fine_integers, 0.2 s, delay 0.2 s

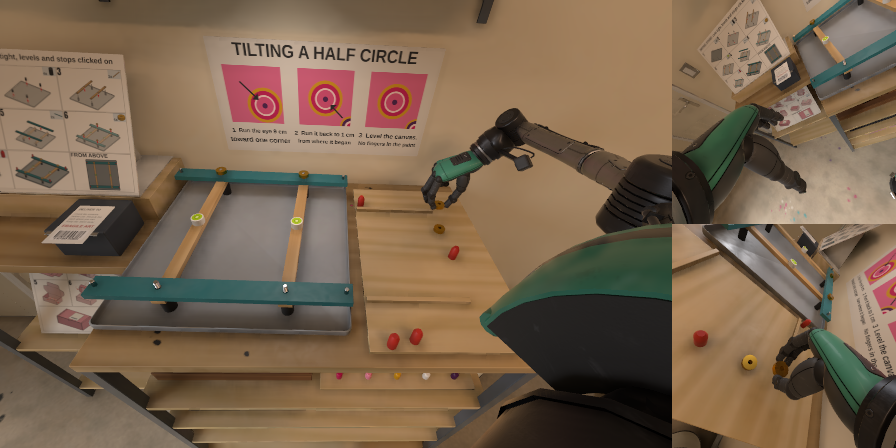R 428 -589 67, 1 0 -100, 54 84 0, 20, tips 15 30 124, 24 65 125, 6 65 125, -10 40 58, -21 40 52. L 398 323 218, 0 -1 -100, -93 37 0, 96, tips 15 12 123, 21 -106 124, 4 -106 125, -13 -107 122, -28 -104 102. Base. Head -33 38. Camera 111 -47 491, 60 -43 -67, -54 -84 5
42763,-58928,6689,8802,30082,-46,2033,1547,2978,12391,2385,6486,12523,648,6536,12526,-986,3997,5751,-2129,3965,5239,39828,32250,21772,17619,-25905,73,9600,1503,1201,12308,2110,-10567,12423,399,-10621,12529,-1255,-10690,12154,-2815,-10438,10221,0,0,0,-5739,6634

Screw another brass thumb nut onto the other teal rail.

43511,-52701,12310,8795,30104,-25,573,1641,4402,11990,2266,5756,12331,630,5819,12284,-1057,4255,5604,-2099,4032,5147,39813,32285,21766,17619,-25906,84,9600,1502,1200,12308,2110,-10567,12423,399,-10621,12529,-1255,-10690,12154,-2815,-10438,10222,-1,0,1,-5732,6634
